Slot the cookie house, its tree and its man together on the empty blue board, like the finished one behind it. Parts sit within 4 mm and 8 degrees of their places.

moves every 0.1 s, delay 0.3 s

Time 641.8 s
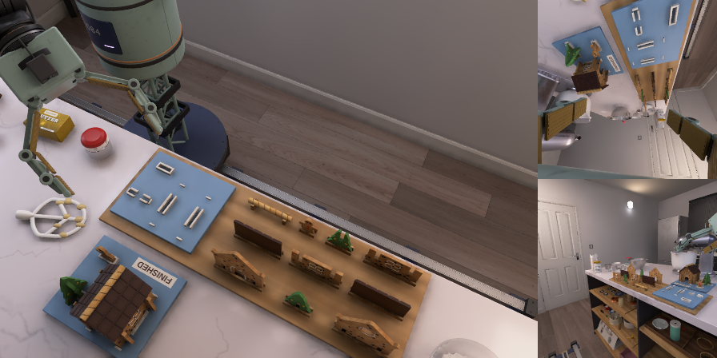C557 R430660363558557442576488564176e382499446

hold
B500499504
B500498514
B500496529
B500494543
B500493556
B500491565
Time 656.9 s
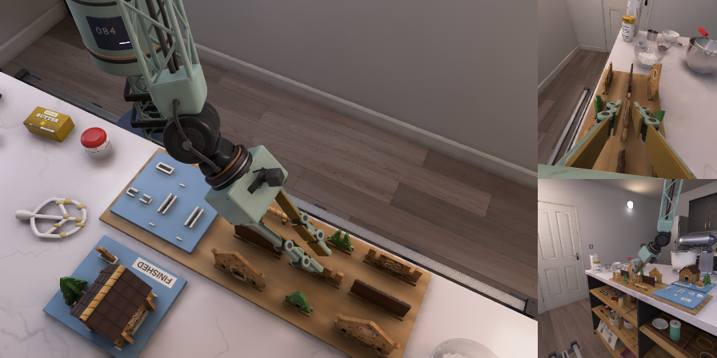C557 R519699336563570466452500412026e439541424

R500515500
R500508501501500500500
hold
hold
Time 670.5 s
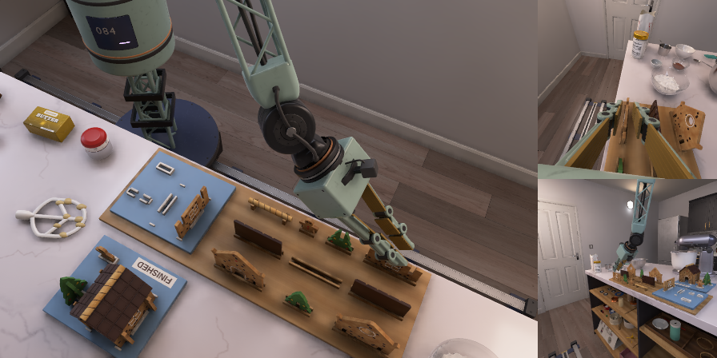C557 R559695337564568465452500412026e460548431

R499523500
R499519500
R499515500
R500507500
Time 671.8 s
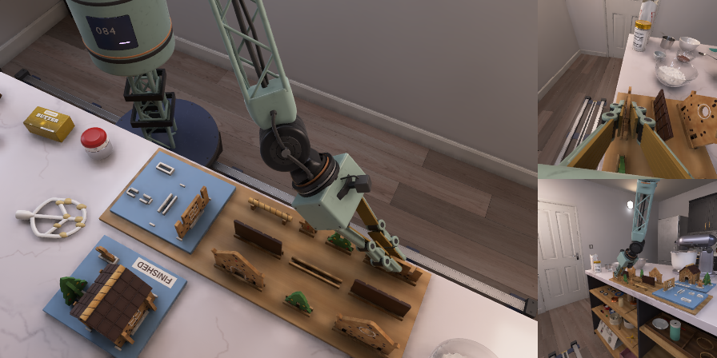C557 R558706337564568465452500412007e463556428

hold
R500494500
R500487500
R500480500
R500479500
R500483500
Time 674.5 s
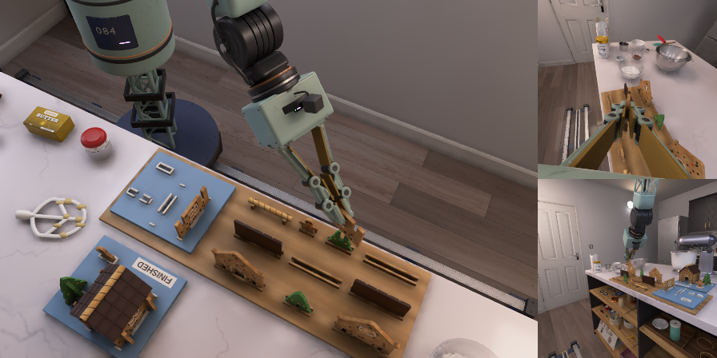C557 R527673348545568443421502439006e450518451

R451501515501519502500
R448502517501521502500
R446503518501522502500
R445504517501522502500
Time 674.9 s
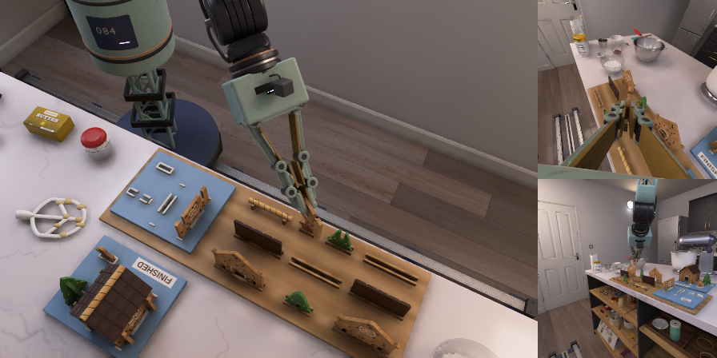C557 R511672353532569435410502457006e448512456

R445506517502522502500
R446507517502522502500
R446509517501522503500
R447511518501522503500
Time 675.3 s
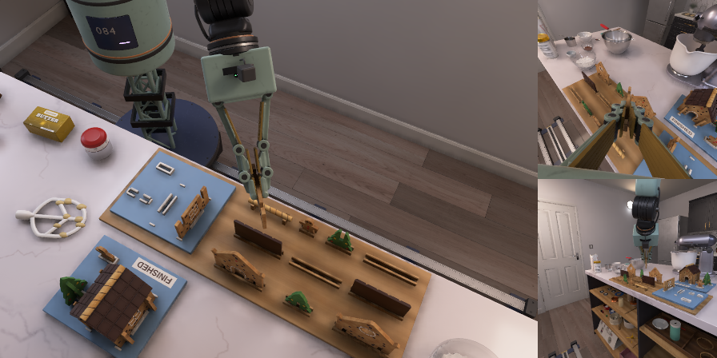C557 R489673360514570430401503484006e446508461

R450513517501521503500
R453514515501520502500
R459517513501518502500
R464519512501516502500
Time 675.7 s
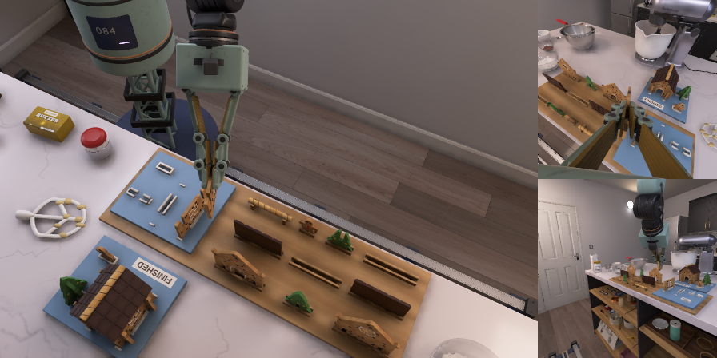C557 R468676367493571430401503512006e446507462

R469523510501513502500
R473526509501511502500
R479530506501509501500
R486531504500506501500
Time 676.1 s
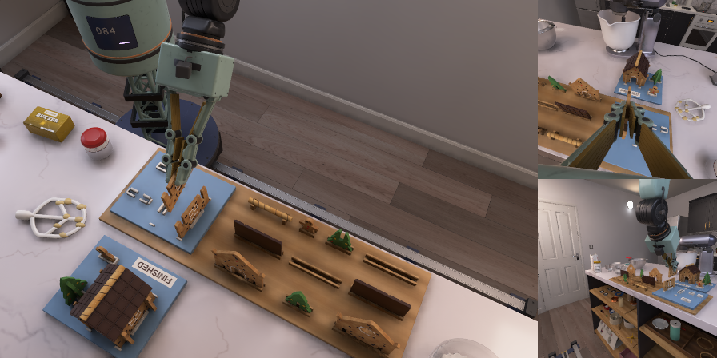C557 R451682373476572435407502536006e447510459

R493527502500504501500
R498519501
R500509501
hold
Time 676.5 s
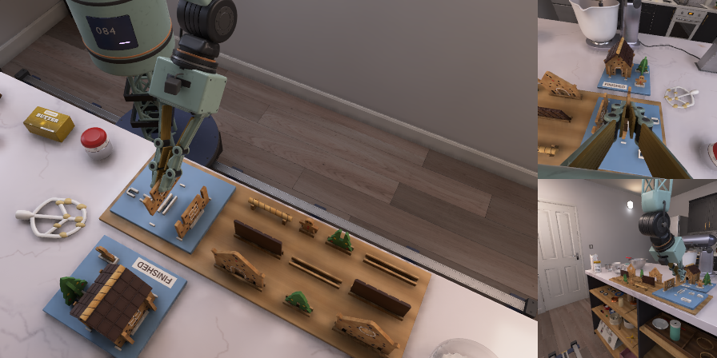C557 R442694376468572438412501547006e451518451

hold
hold
hold
hold
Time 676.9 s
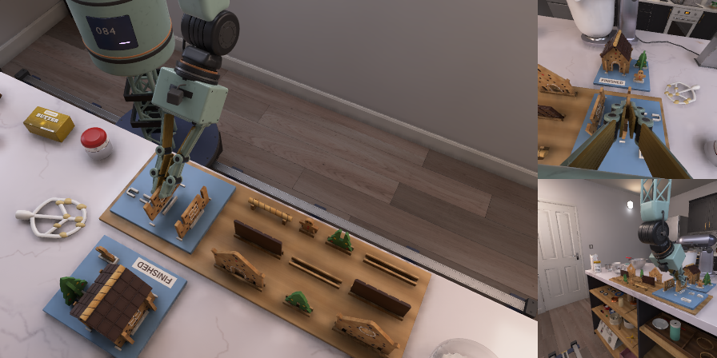C557 R441699376467572439412500548006e454523448

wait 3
R501501500
R501502500
R501503500501499501500
R501505500
R500506500500500500500
R500506501
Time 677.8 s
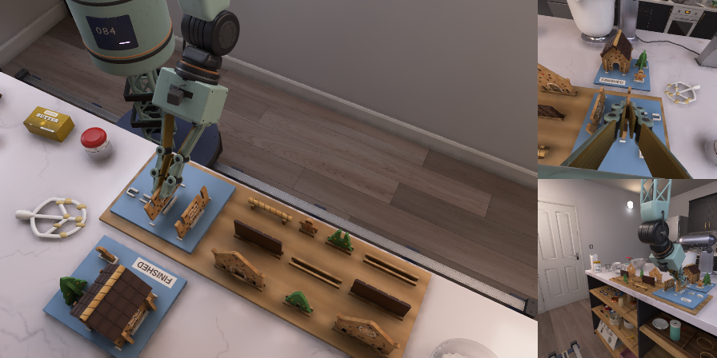C557 R441699376467572439412500548006e454523448

R499504500
R499502499
R499502498
R500502500498500501500
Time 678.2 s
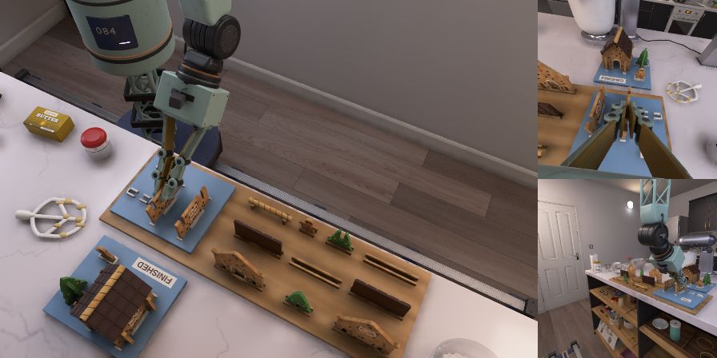C557 R441701376466572439412499548006e455525447

R501503501497500502500
R502504502496500502500
hold
R500501501
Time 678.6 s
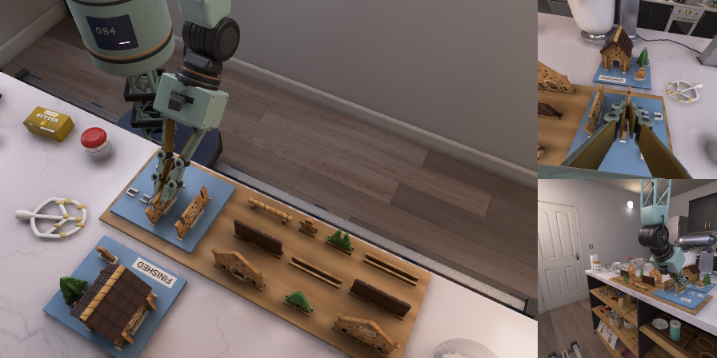C557 R441702375466571439412500548006e456526446

hold
hold
hold
R500500500500500500519
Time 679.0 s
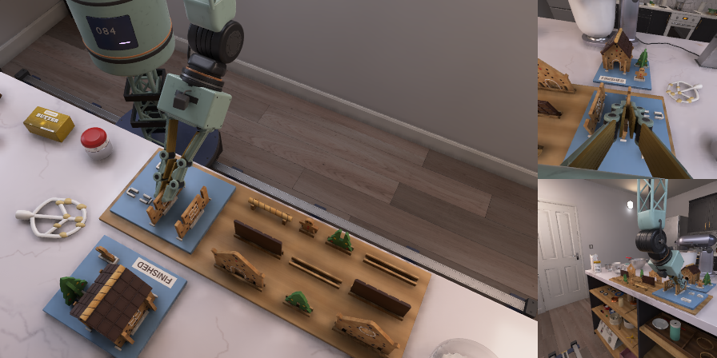C557 R441703376465568436412500548006e459529446

hold
hold
hold
hold
hold
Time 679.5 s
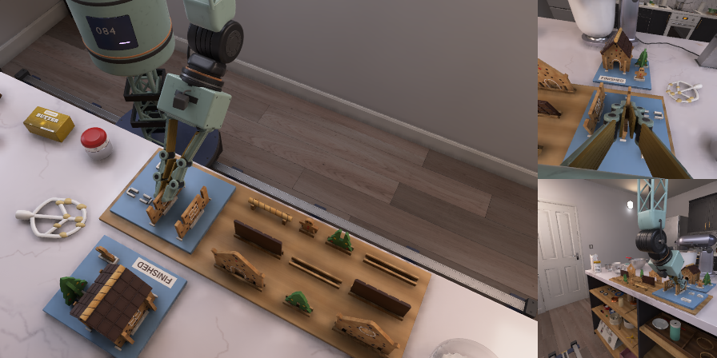C557 R441703376465569436412500548012e459529446

R500495500
R500487500500500501500
R500479500
R501475500
R504474497499498499500
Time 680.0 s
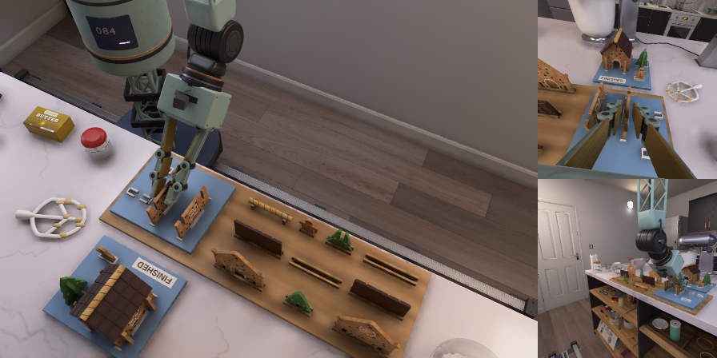C557 R441703376465569436412500548026e459529446

R511475492498494497500
R519478485497490495500
R527483479496486493500
R533487475496484492500
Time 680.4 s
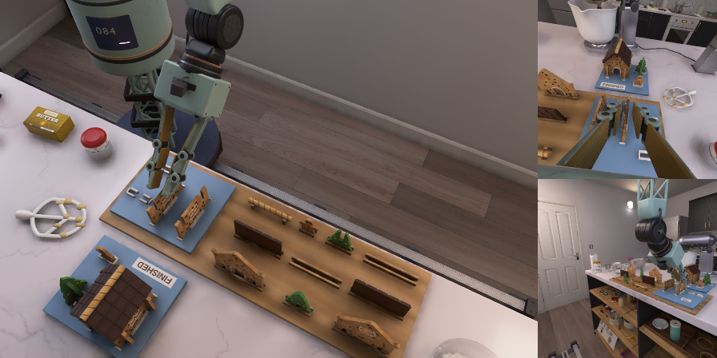C557 R442693376466568435412500547026e455521452

R535491473496483491500
R536492472497483489500
R537492473498482488500
R537492472498481488500
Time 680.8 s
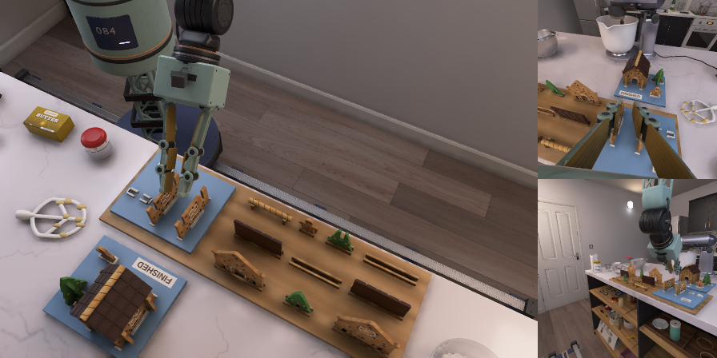C557 R452685368483567428405509531026e449515454

R538493472498481489500
R539495471499481489500
R540495471500480489500
R539495470500480490500
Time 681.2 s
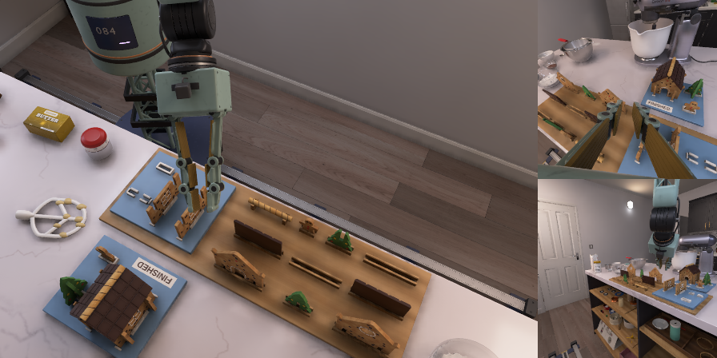C557 R468682357509565425403523508026e442514450

R538495471500480492500
R538495472499480493500
R537496472499480495500
R537497472498479497500
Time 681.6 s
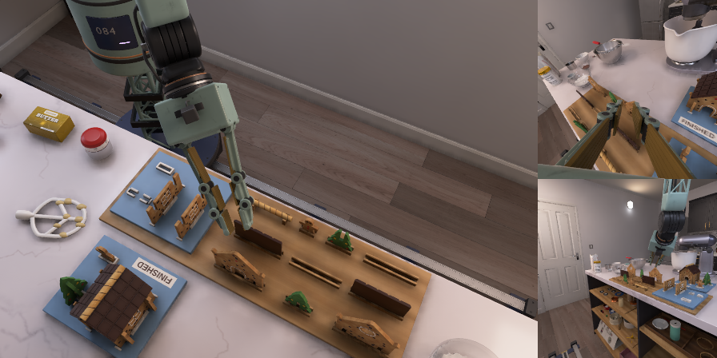C557 R484680345535563430407534485026e435517442

R538497471498479498500
R538497472497480500500
R538498472496480502500
R537498473495481504500
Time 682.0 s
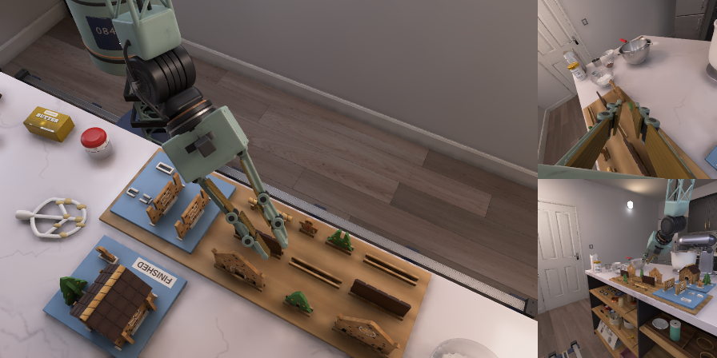C557 R500678333555560441416538461026e431524434

R535498472494482505500
R535499473493484507500
R534499475492485508500
R533500475491487508500
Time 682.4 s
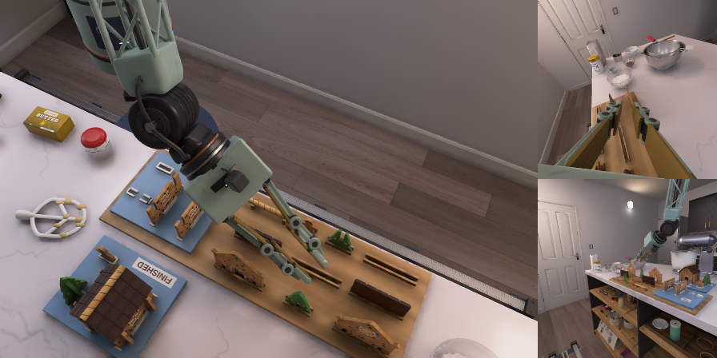C557 R515676321566560456429532438026e431533427

R531502477490489508500
R529503479490490508500
R525505481491492507500
R519507484493494506500
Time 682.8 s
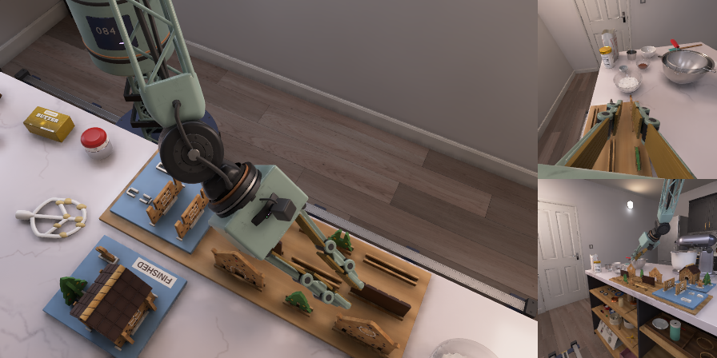C557 R529676311568565465442518421026e436543421

R513511491495497503500
R506511496
hold
hold
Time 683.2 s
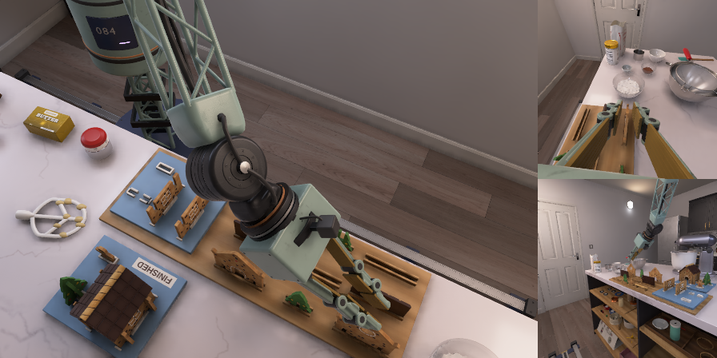C557 R539678303564569466452502412026e442552419

hold
R501500500
hold
hold
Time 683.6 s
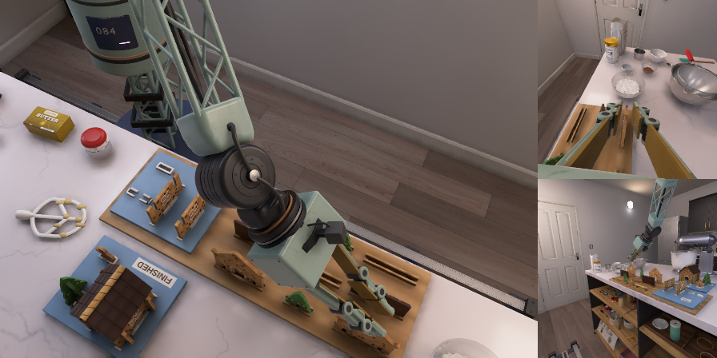C557 R540681302564568465452500412026e444555418

hold
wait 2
R499509500
R499519500
R499527499
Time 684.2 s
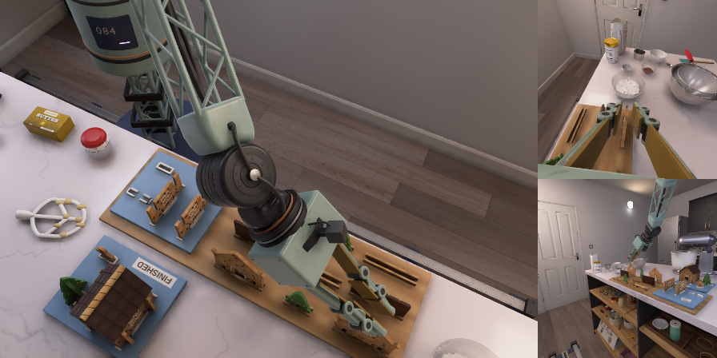C557 R541681302564568465452500412026e444555418

R499528499
R499523500
R500517500
R500508500
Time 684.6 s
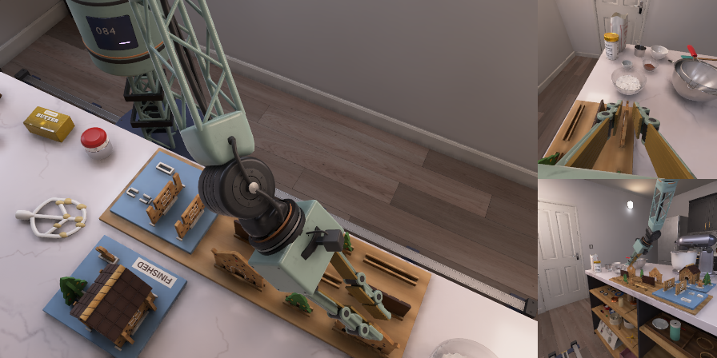C557 R540689302564568465452500412026e445559416

hold
hold
R500500500500500501482
R500501500
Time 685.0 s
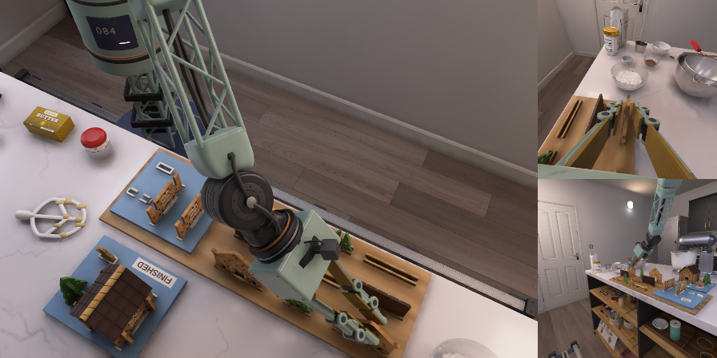C557 R540695302564568465452500412026e445563414

hold
hold
hold
hold
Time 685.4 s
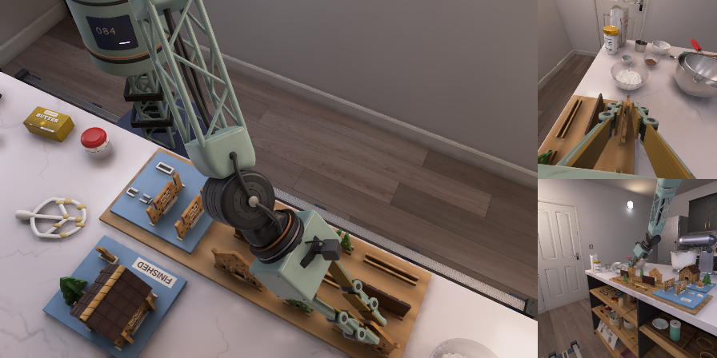C557 R540695302564569465452500412015e446563414

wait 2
R500493500
R500486500
R500479500
R499480500
R500483500
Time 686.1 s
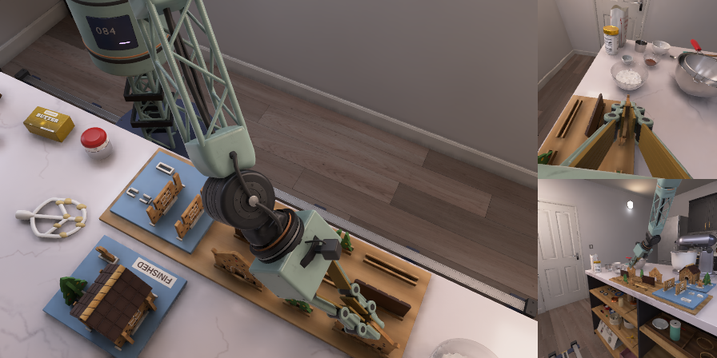C557 R540694302564569465452500412007e446563414

R500487501
hold
R500499500
hold
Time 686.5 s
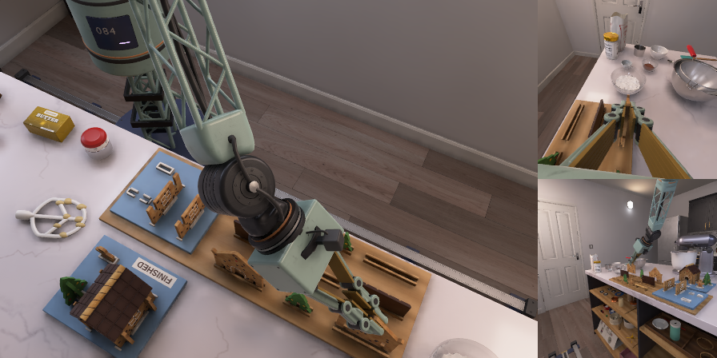C557 R540686302564569465452500412007e444558416

hold
R499490501
R496479502
R488466507
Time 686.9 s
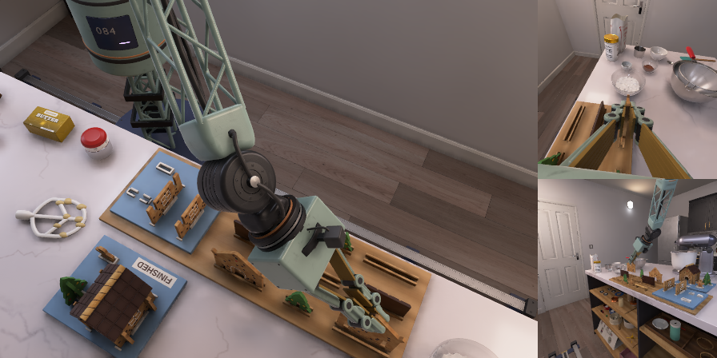C557 R540684302564569465452500412007e444557417

R480461513
R470463520
R463469524
R458477527
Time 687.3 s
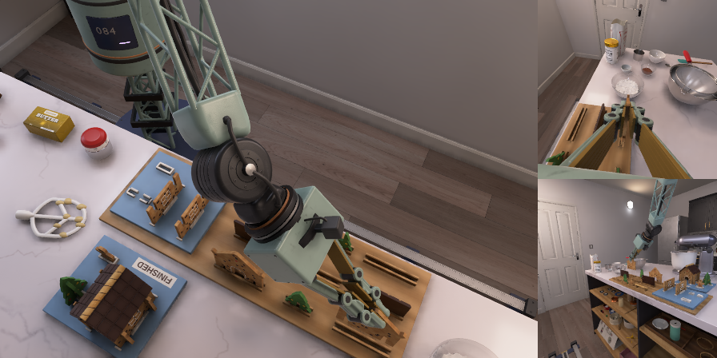C557 R538677303564568465452499412007e442551419

R456483528
R455488530
R454492530
R453495531
